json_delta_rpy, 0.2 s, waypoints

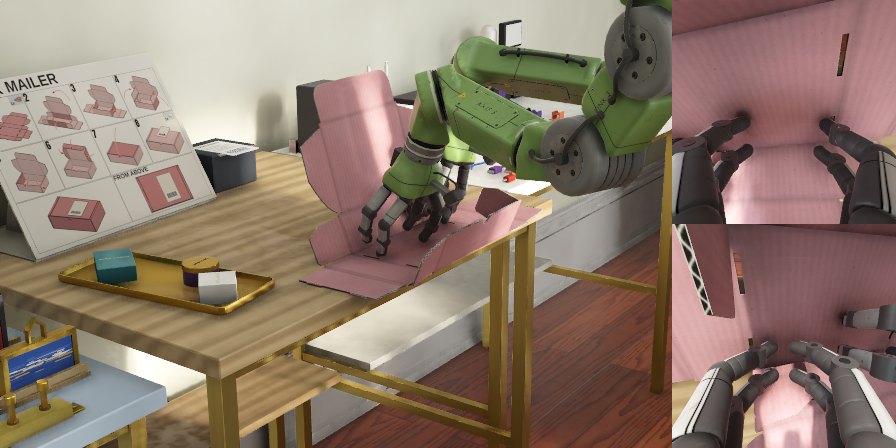R 554 -67 808, 19 23 -95, -6 97 22, 11, tips 19 -14 147, 18 14 147, -18 13 146, -18 -14 147. L 535 59 803, 37 -5 -93, 15 99 0, 76, tips 18 47 146, 18 -45 144, -18 -44 146, -18 44 146. Base. Camera -415 1338 1316, 61 -73 -29, -77 -64 -3

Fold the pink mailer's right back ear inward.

{"right": {"position": {"x": 2.3, "y": -0.6, "z": -1.8}, "rotation": {"roll": 0.3, "pitch": 0.3, "yaw": -0.1}, "thumb": {"thumb_x": 0.0, "thumb_y": -0.7, "thumb_z": -0.3}, "index": {"index_x": 0.0, "index_y": 0.9, "index_z": 0.1}, "middle": {"middle_x": 0.0, "middle_y": 2.4, "middle_z": 1.0}, "ring": {"ring_x": 0.0, "ring_y": -0.8, "ring_z": -0.4}}, "left": {"position": {"x": -2.6, "y": 2.5, "z": -18.6}, "rotation": {"roll": 0.3, "pitch": 0.4, "yaw": -0.4}, "grip": 0.58, "thumb": {"thumb_x": 0.3, "thumb_y": -2.9, "thumb_z": 0.8}, "index": {"index_x": 0.0, "index_y": 0.0, "index_z": 2.0}, "middle": {"middle_x": 0.0, "middle_y": -0.4, "middle_z": 0.0}, "ring": {"ring_x": 0.0, "ring_y": -0.1, "ring_z": 0.0}}, "base": {"forward": 0.1, "left": 0.0, "turn_left": 0.0}}
